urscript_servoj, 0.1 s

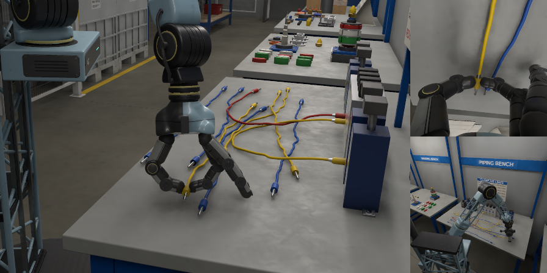R joints 49 38 -5 117 -6 14 -44, 421 -517 861, 5 -20 -98, 100 -5 6, 7, tips 0 -18 158, 30 111 167, 0 13 159, -30 111 168. Torso joints 522. Base. Camera 368 -1426 1293, 9 94 -33, 100 -8 4
servoj([0.8490, 0.6628, -0.0935, 2.0384, -0.0995, 0.2508, -0.7699])
rq_move(243)
set_thumb([0.000, -0.018, 0.158])
set_index([0.030, 0.111, 0.167])
set_middle([0.000, 0.013, 0.159])
set_ring([-0.030, 0.111, 0.168])
set_torso([0.522])
set_base([0.000, 0.000, 0.0000])

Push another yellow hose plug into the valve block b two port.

servoj([0.8515, 0.6299, -0.0908, 2.0382, -0.1005, 0.2858, -0.7730])
rq_move(255)
set_thumb([0.000, -0.009, 0.152])
set_index([0.030, 0.103, 0.172])
set_middle([0.000, -0.001, 0.152])
set_ring([-0.030, 0.103, 0.173])
